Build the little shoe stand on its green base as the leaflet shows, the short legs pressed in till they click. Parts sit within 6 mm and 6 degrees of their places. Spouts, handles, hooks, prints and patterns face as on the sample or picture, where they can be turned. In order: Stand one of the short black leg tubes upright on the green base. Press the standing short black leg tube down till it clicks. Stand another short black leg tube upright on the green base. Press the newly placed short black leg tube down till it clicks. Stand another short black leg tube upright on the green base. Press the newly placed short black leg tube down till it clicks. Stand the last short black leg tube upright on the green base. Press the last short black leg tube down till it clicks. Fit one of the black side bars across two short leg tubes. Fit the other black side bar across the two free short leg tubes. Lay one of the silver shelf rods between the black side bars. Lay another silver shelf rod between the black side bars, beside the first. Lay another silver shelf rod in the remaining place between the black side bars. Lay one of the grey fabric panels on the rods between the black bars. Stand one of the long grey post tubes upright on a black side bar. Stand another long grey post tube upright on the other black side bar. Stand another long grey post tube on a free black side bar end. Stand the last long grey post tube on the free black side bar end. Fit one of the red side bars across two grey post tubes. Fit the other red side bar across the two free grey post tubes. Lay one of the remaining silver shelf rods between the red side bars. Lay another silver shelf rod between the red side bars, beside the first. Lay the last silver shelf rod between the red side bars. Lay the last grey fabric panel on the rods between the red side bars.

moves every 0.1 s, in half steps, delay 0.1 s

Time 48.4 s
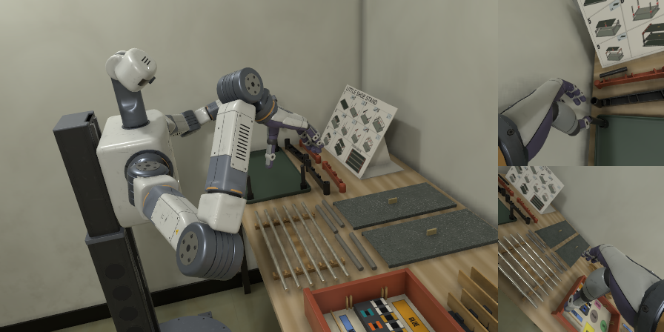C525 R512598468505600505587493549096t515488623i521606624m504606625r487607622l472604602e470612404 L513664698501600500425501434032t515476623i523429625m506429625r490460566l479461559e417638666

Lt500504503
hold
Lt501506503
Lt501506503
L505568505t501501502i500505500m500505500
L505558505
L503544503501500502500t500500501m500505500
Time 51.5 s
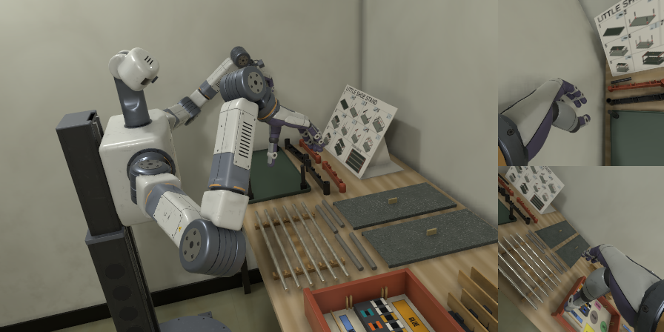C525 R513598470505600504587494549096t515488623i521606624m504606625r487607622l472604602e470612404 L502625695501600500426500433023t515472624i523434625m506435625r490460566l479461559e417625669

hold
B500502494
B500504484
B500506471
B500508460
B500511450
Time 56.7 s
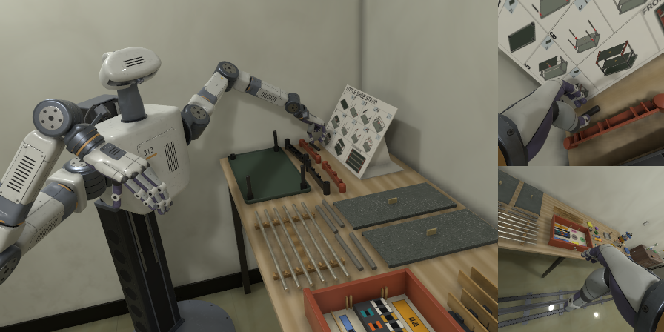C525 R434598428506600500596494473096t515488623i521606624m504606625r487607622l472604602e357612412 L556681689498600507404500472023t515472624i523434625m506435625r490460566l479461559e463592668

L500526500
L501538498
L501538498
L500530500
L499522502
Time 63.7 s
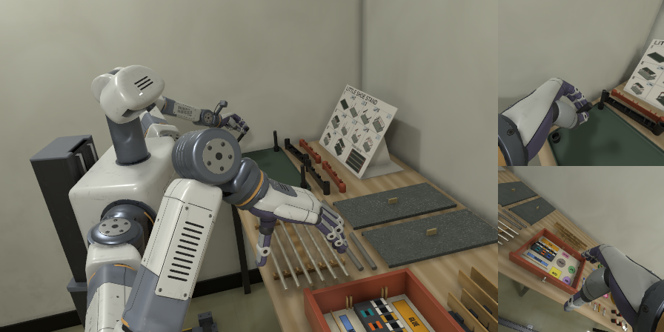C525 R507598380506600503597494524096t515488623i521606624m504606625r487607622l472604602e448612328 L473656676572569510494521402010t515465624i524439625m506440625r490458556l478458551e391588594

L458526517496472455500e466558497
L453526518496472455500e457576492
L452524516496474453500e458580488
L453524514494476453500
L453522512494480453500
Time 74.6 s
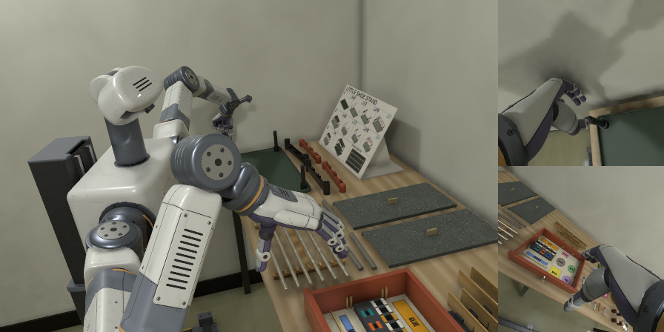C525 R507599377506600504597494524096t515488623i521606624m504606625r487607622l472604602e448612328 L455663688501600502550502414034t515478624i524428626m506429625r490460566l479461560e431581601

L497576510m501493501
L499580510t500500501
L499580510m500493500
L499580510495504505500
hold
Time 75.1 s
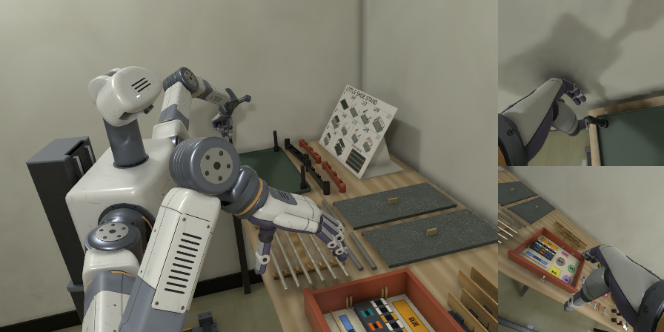C525 R507599377506600504597493524096t515488623i521606624m504606625r487607622l472604602e448612328 L455663688502600502550501414034t515477623i524428626m506428625r490460566l479461560e431582602

Lt499501502
L499578512t499501503
L499568510496502505500
L497556510497502503500
L498544508t499502502
L498530506499502502500
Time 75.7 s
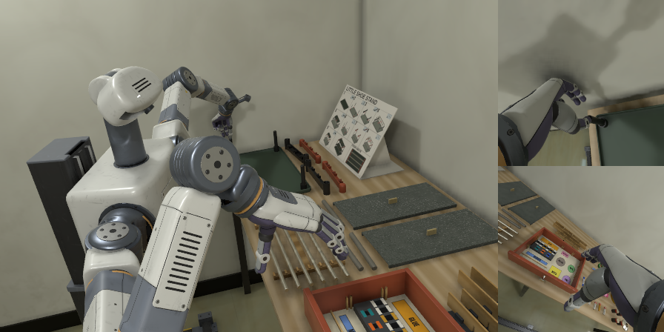C525 R507599377506600504597494524096t515488623i521606624m504606625r487607622l472604602e448612328 L455663688503600501550499413033t515476625i524428626m506428625r490460566l479461560e430581601

L498518506t499503501
L498504506502500501500t499504501
L498490506
L496474505t499505501m500494501
L496458505t500503500
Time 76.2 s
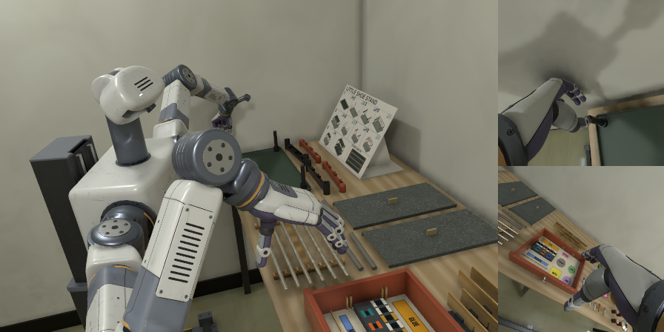C525 R507598380506600503597494524096t515488623i521606624m504606625r487607622l472604602e448612328 L455663688504600501550499414035t515478626i524428626m506428625r490460566l479461560e429577600

L497446503t500499499
L499446504m501495500
L498450506t500498499e495478488
L498452506m501497500
L498450506
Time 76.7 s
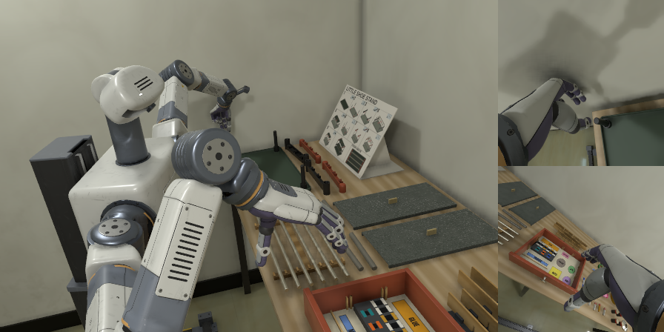C525 R507598380506600503597494524096t515488623i521606624m504606625r487607622l472604602e448612328 L454653687503600501550499414035t515478625i524428626m506427626r490460566l479461560e427573598

L498450506
L496450505
L496450505m501496500
L498452506m501496500
L498466506
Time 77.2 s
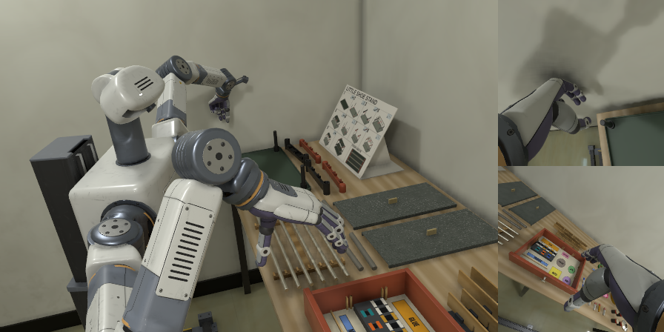C525 R507598380506600503597494524096t515488623i521606624m504606625r487607622l472604602e448612328 L454642688503600501550500414034t515477625i524428626m506428625r490460566l479461560e426569596

Lm501496500
hold
hold
Lt500501500i500498500m499500500
Lt500509501i498490502m499505497
Lt500521501i495478501m499520480
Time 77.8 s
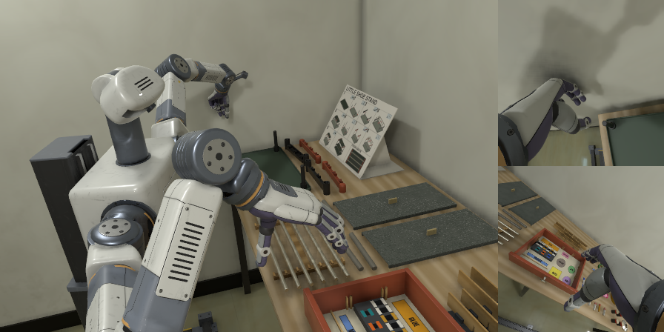C525 R507598380506600503597494524096t515488623i521606624m504606625r487607622l472604602e448612328 L454638688503600502550500414034t515478625i524427626m506430625r490460566l479461560e426568595

Lt500529499i493472499m500525461
Lt501526497i494477496m500518457
Li498484496m501506471
Lt500507498i497486495
Li498485495m500500496
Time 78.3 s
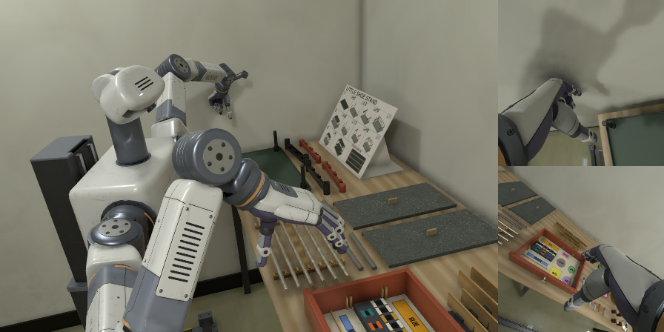C525 R507598380505600503597494524096t515488623i521606624m504606625r487607622l472604602e448612328 L455638688503600501550499413064t515511623i517406627m506456577r490460566l479461560e426568595

Li498482494
Li498480493
Lt500486502i499497498
L494498507t500482502i499506499
Lt500484501i500506499
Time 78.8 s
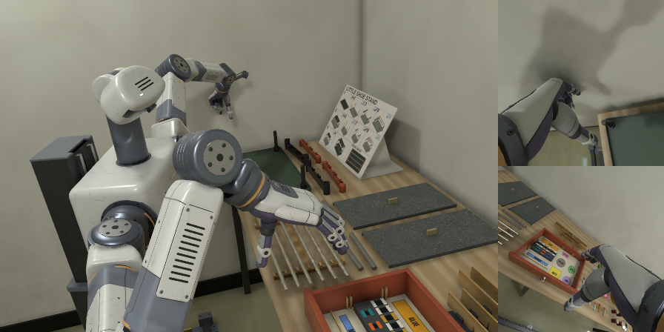C525 R508598379505600503597494524096t515488623i521606624m504606625r487607622l472604602e448612328 L455638687503600501550499413064t515509623i515404626m506456575r490460566l479461560e426568595

Lt500489500i500504498
Lt500489500i500505499
Lt500488500i500508499
Lt500489500i500510500
Lt500491500i500512500
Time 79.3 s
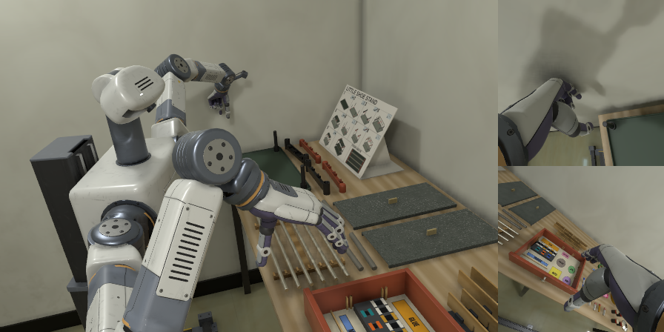C525 R507598380506600503597494524096t515488623i521606624m504606625r487607622l472604602e448612328 L454637688503600502550500413032t515485625i515419625m506456575r490460566l479461560e426568595

Lt501495499i501508499m500500499l500500499
Lt502475493i503527493m501500497r500500498l500500498
Lt500498500i500503500m501500500r499500500l500499500
Lt501484496i502517496m500500499r500500499l500499499
L500502500499502498500t499511503i499489503m500500502r500500501l500500501
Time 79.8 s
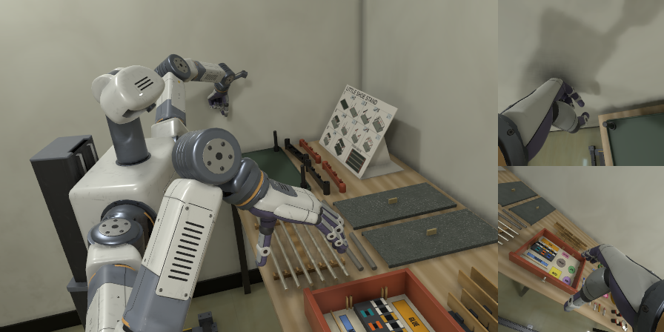C525 R507598380506600503597494524096t515488623i521606624m504606625r487607622l472604602e448612328 L454637688503600501550500413002t516466622i516441622m507457572r490460565l479461559e425568595

L499504498497508487500
L499512496497512474500
L502524492496518464500
L512542487495520457500i499499500
L529564479496524453500e428538505
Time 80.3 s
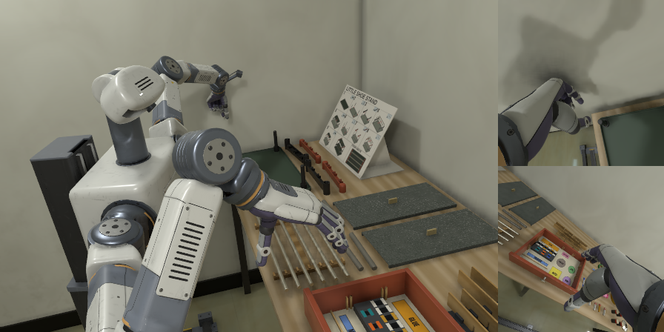C525 R507598380506600503597494524096t515488623i521606624m504606625r487607622l472604602e448612328 L455640687518598499542491410018t515476624i516430625m507457574r490460566l479461560e417570595

L549580474496522453500
L573588470497520458500
L590584473499516466500
L605576473502512478500
L612562477505508489500
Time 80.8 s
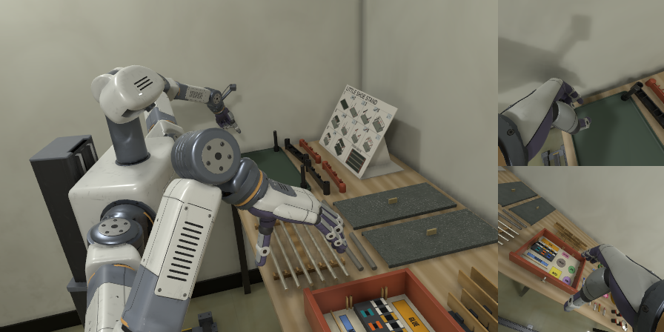C525 R507598380506600503597494524096t515488623i521606624m504606625r487607622l472604602e448612328 L470658681551586490519477405019t515477624i515430625m507457574r490460566l479461560e406582598

L622550480506504500500
L625540485506500508500
L626532487507496512500
L621524492508494517500
L609516495509494519500
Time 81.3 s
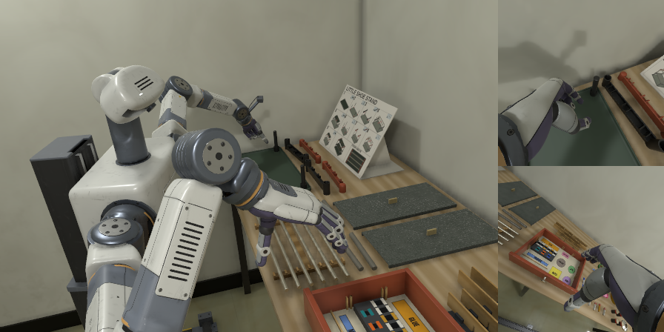C525 R507598380506600503597494524096t515488623i521606624m504606625r487607622l472604602e448612328 L503671676549587493517483403019t515477624i515430625m507457574r490460566l479461560e429593605

L592510498507492519500
L575504500507492519500
L562504501507492519500
L555504503507492519500
L554506500507492519500
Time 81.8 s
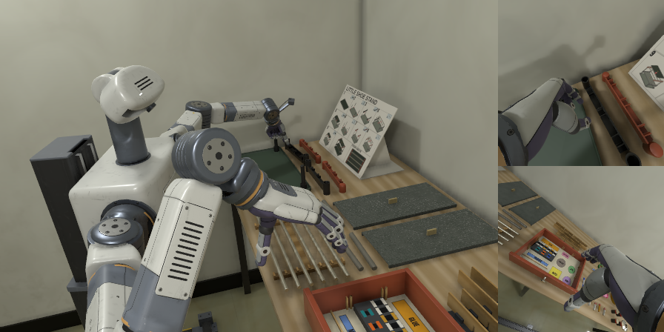C525 R507598380506600503597494524096t515488623i521606624m504606625r487607622l472604602e448612328 L522673677534594501526491404019t515477624i515430625m507457574r490460566l479461560e445621605

L546506498507494521500
L534506497507496519500
L517502498505498512500
hold
hold
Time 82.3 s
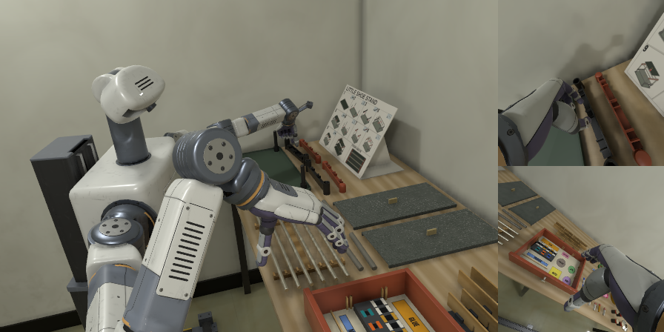C525 R507598380506600503597494524096t515488623i521606624m504606625r487607622l472604602e448612328 L529675677521598505530499405019t515477624i515430625m507457574r490460566l479461560e460629600

hold
L501520502502498501500
L503540503501498502500
L504548501501498502500
L499538502
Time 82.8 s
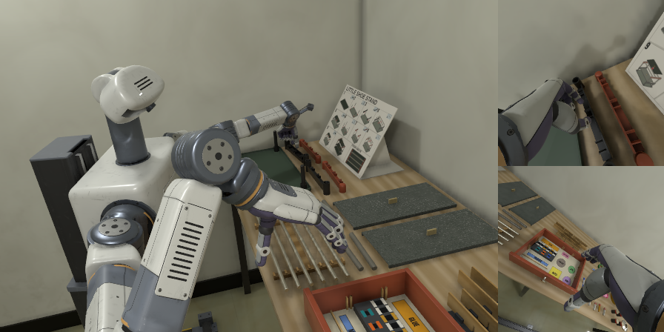C525 R507598380506600503597494524096t515488623i521606624m504606625r487607622l472604602e448612328 L529679677520598506531500405019t515477624i515430625m507457574r490460566l479461560e461631599

L500528500
L498518501
hold
L500504500
hold
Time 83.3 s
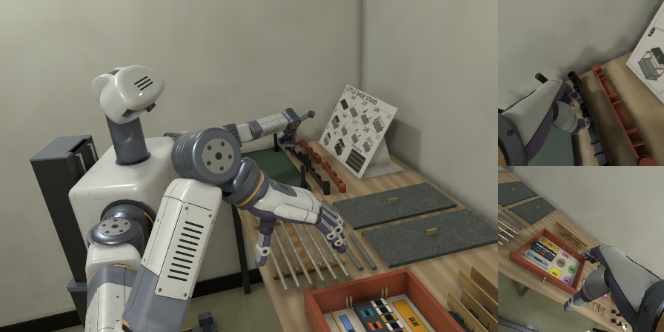C525 R507598380506600503597494524096t515488623i521606624m504606625r487607622l472604602e448612328 L529685677520598507532500405019t515477624i515430625m507457574r490460566l479461560e463633597

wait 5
Lt500495500i500505500
hold
Lt500495500i500505500
Lt500495500i500505500
L500502500t500495500i501505500
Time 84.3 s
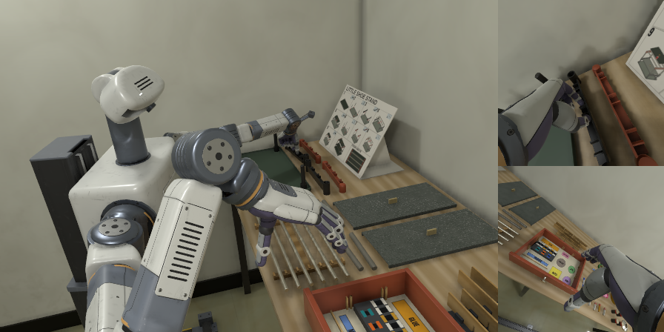C525 R507598380506600503597494524096t515488623i521606624m504606625r487607622l472604602e448612328 L529685677520598507532500405011t515472625i515435625m507457574r490460566l479461560e463633597

Lt500495500i501505500
Lt500498499i501503499
Lt500494498i501507498m500500498r500500499l500500499
Lt500490497i501511497m500500497r500500497l501500497
Li501510497m500500497
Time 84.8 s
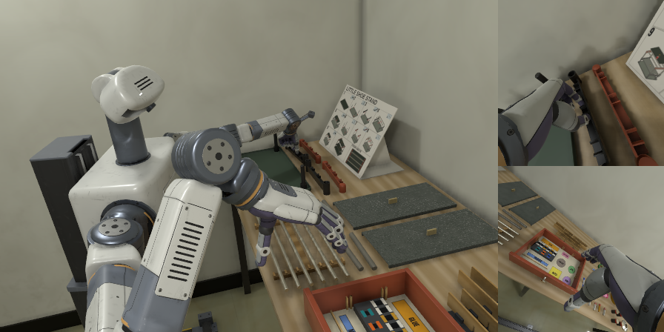C525 R507598380506600503597494524096t515488623i521606624m504606625r487607622l472604602e448612328 L529686677520598507532500405008t515470624i516437626m507456573r490460565l479461559e463633597

L500494500t501489497i501510497m500500497r500500497l501499497
L500482500m500500497r500500497l501499497
L501470498499508502500m500500497
L500464492499518504500m500500497r500500497l500500498
L495462480498532506500
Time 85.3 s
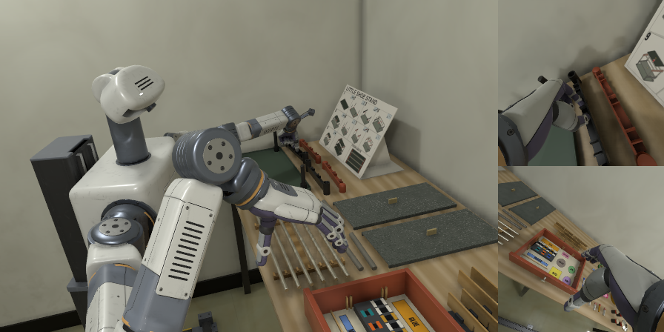C525 R507598380506600503597494524096t515488623i521606624m504606625r487607622l472604602e448612328 L530681676519598505527500404008t515470624i515438625m507456568r490460560l479460554e460631599

L494458463498542508500m500500497r500499497l500500498
L490454445498550508500
L487452428496556507500m500500497l500499498
L485452413494558507500m500500497r499499498
L481454402492560506500e429350509
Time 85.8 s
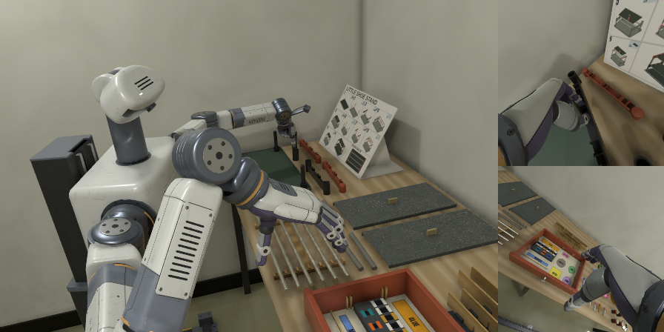C525 R507598380506600503597494524096t515488623i521606624m504606625r487607622l472604602e448612328 L527672664513599498490499400008t515470624i515438625m507456565r490459558l479460552e444621605

L477458394493558504500m500499499r500499499l500499499e439354494
L470460390491558504500e443368482
L465462387491558502500r500498499e442396478
L464464382492558500500e438418475
L461464379493558496500
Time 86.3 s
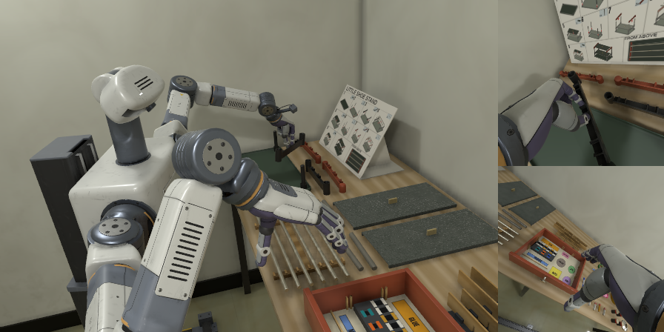C525 R507598380506600503597494524096t515488623i521606624m504606625r487607622l472604602e448612328 L520661634506599487440493420008t515470624i515437625m507455563r490457556l478458551e426584602

L459468377493558496500
L455470376493558494500
L454476380494556492500
L454482388494554490500
L461488402497548489500
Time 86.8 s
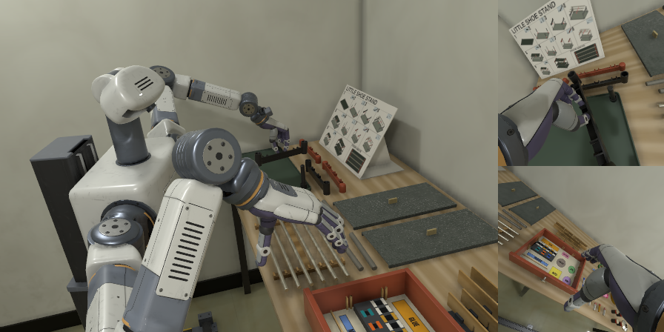C525 R507598380506600503597494524096t515488623i521606624m504606625r487607622l472604602e448612328 L509655604503598481410494457008t515470624i515437625m507455563r490457556l478458551e409577596

L469496425499540489500
L479504449498530491500
L487508472499520496500
L495510488499510498500
L499508496
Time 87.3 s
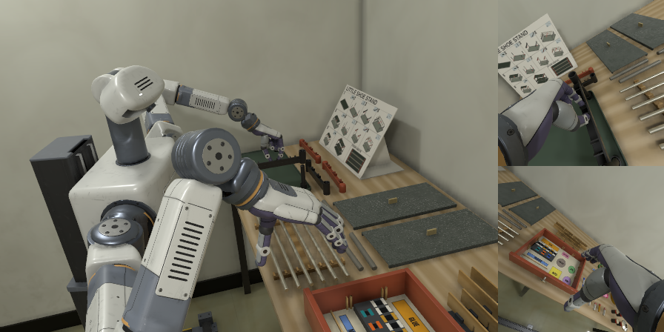C525 R507598380506600503597494524096t515488623i521606624m504606625r487607622l472604602e448612328 L504655592504598480402500479008t515470624i515437625m507455563r490457556l478458551e401580595

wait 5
L499498502
hold
hold
hold
L499502502491498504500
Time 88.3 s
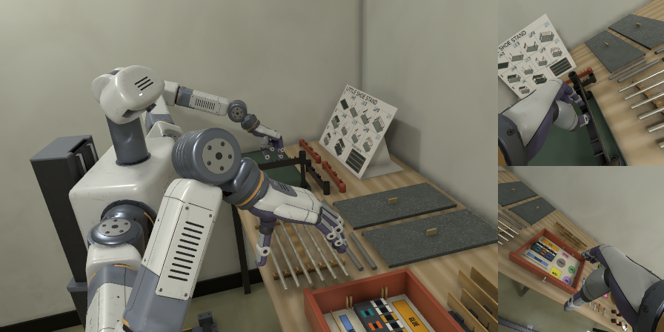C525 R507598380506600503597494524096t515488623i521606624m504606625r487607622l472604602e448612328 L504656592504598480402500479008t515470624i515437625m507455563r490457556l478458551e401580596

L499504504484496506500
L499508502486498505500
L500510500
L499514498498500501500
L500514500
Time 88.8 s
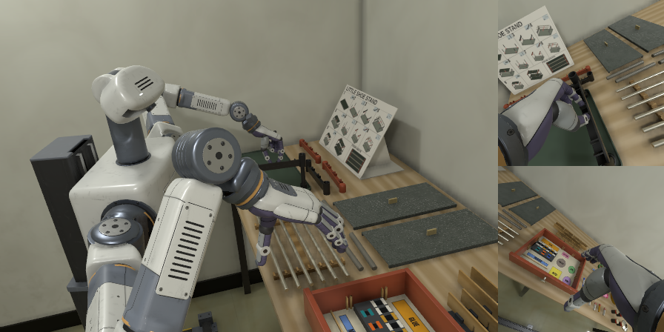C525 R507598380506600503597494524096t515488623i521606624m504606625r487607622l472604602e448612328 L504657592502596472403496478008t515470624i515437625m507455563r490457556l478458551e401583597

L500510500
hold
hold
hold
L500506500
L500512500
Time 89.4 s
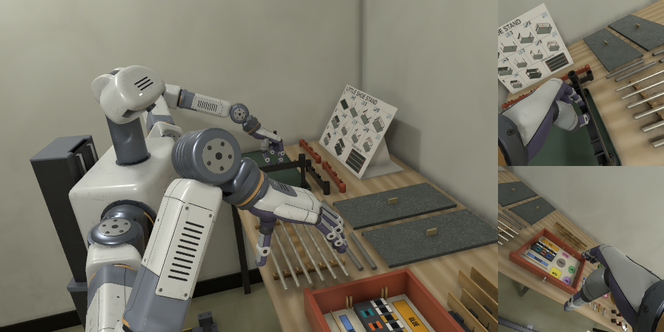C525 R507598380506600503597494524096t515488623i521606624m504606625r487607622l472604602e448612328 L504659592502596472403495478008t515470624i515438625m507455563r490457556l478458551e402584597

L500516500
L501518498
L500516500
L500514500
hold
